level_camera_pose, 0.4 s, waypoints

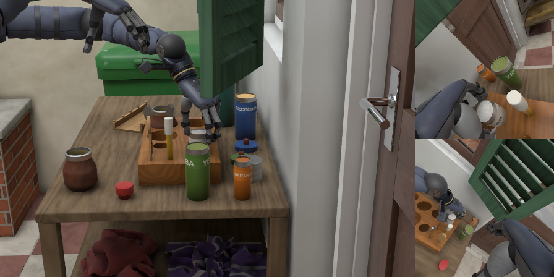R -196 239 1198, 0 100 0, 100 0 2, 96, tips 15 -12 123, 21 106 124, 4 106 125, -13 107 122, -28 104 102. L -28 480 1325, 0 100 0, -72 0 69, 65, tips 15 -7 124, 24 -87 126, 7 -87 125, -10 -40 66, -21 -39 60. Base. Camera 1321, -1 35 94, 100 1 0
R451560550500600500600500502096t500500500i500500500m500500500r500500500l500500500 L493620581500600500428500569065t500500500i500500500m500500500r500500500l500500500 B500500500

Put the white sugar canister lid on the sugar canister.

L486600587500600500436500577077t500506500i499494500m500494500
